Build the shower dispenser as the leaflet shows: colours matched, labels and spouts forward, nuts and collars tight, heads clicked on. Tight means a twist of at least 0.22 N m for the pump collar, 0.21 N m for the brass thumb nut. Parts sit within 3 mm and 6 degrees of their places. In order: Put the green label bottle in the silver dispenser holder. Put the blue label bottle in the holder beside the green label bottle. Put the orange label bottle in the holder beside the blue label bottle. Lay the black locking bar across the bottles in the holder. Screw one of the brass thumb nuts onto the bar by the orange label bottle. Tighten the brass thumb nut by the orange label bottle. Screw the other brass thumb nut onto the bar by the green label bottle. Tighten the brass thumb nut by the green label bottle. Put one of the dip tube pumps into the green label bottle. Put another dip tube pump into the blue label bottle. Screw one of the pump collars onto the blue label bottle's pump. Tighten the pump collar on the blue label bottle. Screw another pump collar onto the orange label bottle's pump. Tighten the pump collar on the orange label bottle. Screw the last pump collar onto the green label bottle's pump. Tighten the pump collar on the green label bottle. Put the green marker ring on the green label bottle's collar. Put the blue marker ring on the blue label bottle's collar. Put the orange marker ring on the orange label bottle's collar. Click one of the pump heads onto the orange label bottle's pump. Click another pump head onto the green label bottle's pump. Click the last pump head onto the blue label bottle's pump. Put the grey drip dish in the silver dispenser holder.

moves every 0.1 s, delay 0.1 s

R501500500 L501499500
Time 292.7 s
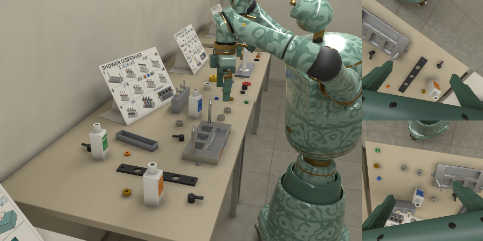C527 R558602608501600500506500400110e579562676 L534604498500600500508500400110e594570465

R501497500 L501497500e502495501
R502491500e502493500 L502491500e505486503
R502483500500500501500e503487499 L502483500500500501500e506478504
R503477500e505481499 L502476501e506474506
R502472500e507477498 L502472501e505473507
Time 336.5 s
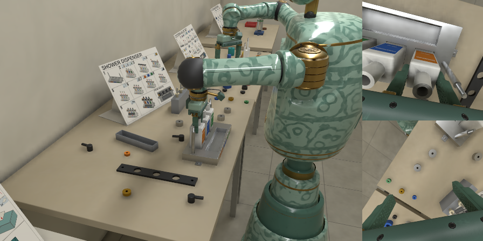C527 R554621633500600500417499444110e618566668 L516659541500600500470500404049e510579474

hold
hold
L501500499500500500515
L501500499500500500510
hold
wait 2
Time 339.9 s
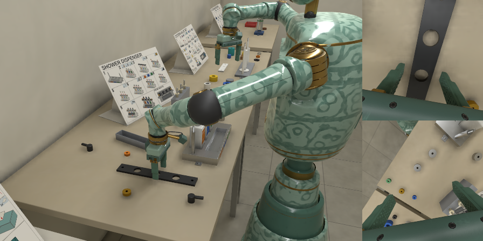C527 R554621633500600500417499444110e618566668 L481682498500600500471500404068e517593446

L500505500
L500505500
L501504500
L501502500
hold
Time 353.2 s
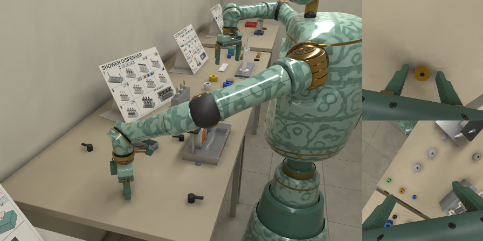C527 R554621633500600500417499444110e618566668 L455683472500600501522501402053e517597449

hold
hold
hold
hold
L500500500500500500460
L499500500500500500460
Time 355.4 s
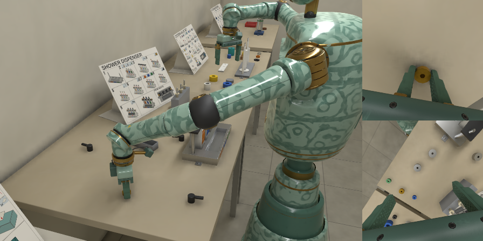C527 R554621633500600500417499444110e618566668 L455684472500600500522500402028e517598451

L512477510
L522471520e502474479
L532470530500500500500
L538471535
L540472536
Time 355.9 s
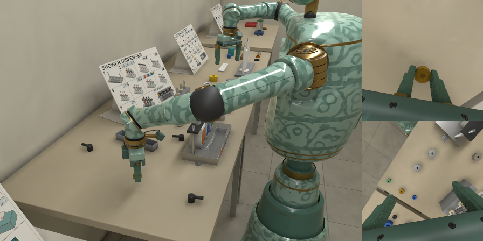C527 R554621633500600499417499444110e618566668 L466672482499600500522501402028e517588442

L540473536
L540473536
L540474536
L540474536
L540473537
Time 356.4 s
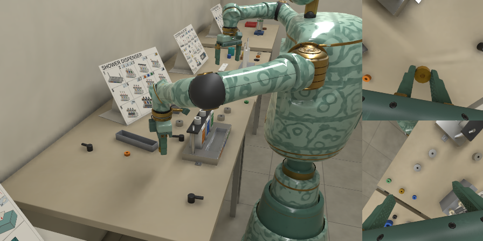C527 R554621633500600500417499444110e618566668 L486658501499600500522501402028e517579440

L540474537
L540474537
L538476536
L531483529
L524491521
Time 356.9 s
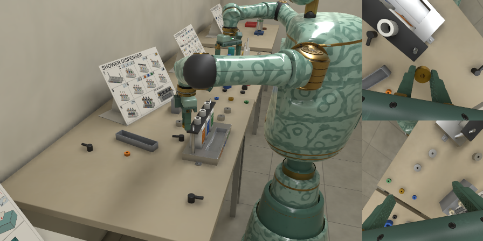C527 R554621633500600500417499444110e618566668 L506645521499600500522500402028e513570451

L515496513500500499500
L508499507
L504500503
hold
hold
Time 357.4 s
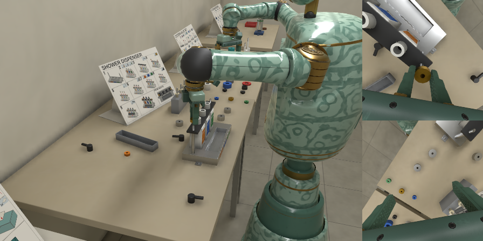C527 R554621633500600500417499444110e618566668 L512644526500600500522500402028e512568457

hold
L500500500
L499501501
L499503501
L499504500
L500504500
L500504500
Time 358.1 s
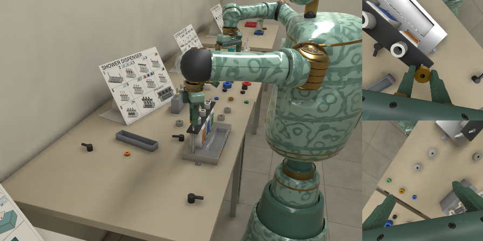C527 R554621633500600500417499444110e618566668 L512645526500600500522500402028e512569458

L500505500
L500505499
L501504499
L501504500
L501504500
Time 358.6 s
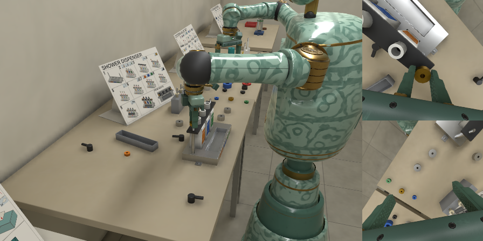C527 R554621633500600500417499444110e618566668 L511648526500600500522500402028e511570458

L500504500
L500504500
L501504500
L501503500
hold
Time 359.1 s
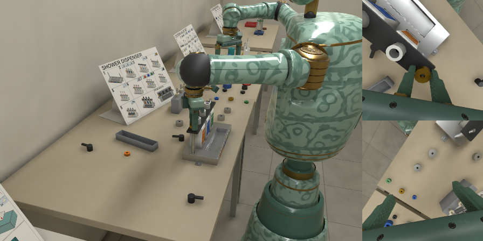C527 R554621633500600500417499444110e618566668 L511650526500600500522500402028e511572459

hold
L500500500500522500500
L500500500500544500500
L500500500500553500500
L500500500500553500500
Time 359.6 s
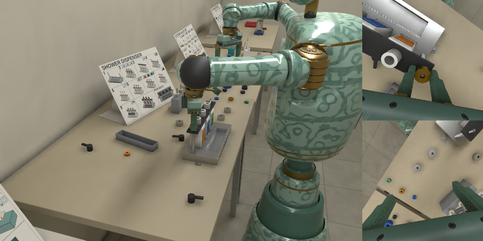C527 R554621633500600500417499444110e618566668 L511651526500600500490500400028e511574458

L500500500500553501500
L500500501501553500500
L501500501500553500500
L501500500500553500500
L501500500500553500500
